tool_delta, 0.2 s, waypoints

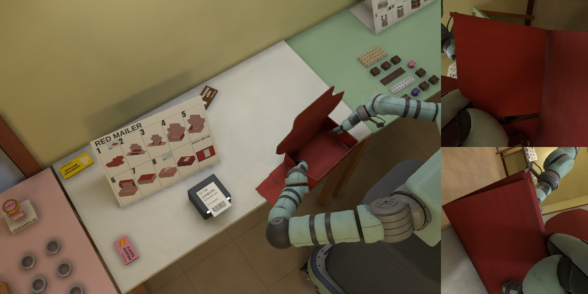R 440 1591 962, -45 86 22, -74 -22 -64, 4, tips 10 37 103, 17 52 104, 4 55 104. L 252 1602 803, -41 76 50, -77 1 -64, 0, tips 14 -33 103, 17 -43 104, 5 -44 104. Base. Camera 2404, -1 87 49, 100 1 0

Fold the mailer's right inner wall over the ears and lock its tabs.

R498502503508500492496t502515494i500491497m500496498 L500500502500500500501t506474486i499518490m499511494 B500500500
